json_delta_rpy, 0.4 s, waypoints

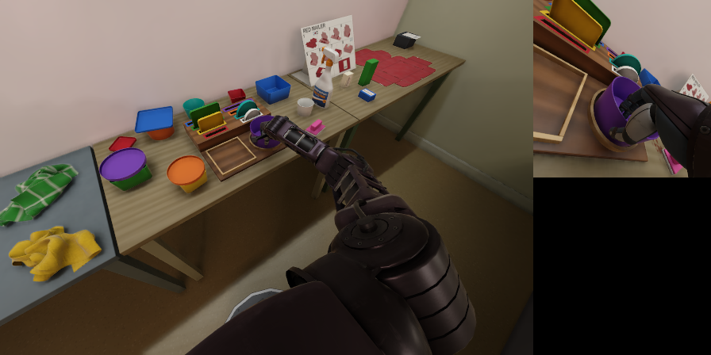R 611 -399 73, 17 -7 -98, 91 -36 18, 22, tips 12 21 104, 18 57 106, 4 56 105, -10 56 103, -23 59 92. Base. Head -36 53. Camera 111 -46 627, 48 -35 -80, -59 -81 0

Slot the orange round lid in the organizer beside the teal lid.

{"arm": {"position": {"x": -2.9, "y": 1.3, "z": 64.3}, "thumb": {"thumb_x": 0.0, "thumb_y": 0.2, "thumb_z": 0.0}, "index": {"index_x": -0.7, "index_y": 0.6, "index_z": -0.1}, "middle": {"middle_x": 0.0, "middle_y": 0.6, "middle_z": 0.0}, "ring": {"ring_x": 0.0, "ring_y": 0.3, "ring_z": 0.0}, "little": {"little_x": -0.4, "little_y": -0.5, "little_z": -0.3}}, "base": {"forward": 0.2, "left": 0.0, "turn_left": 0.0}}
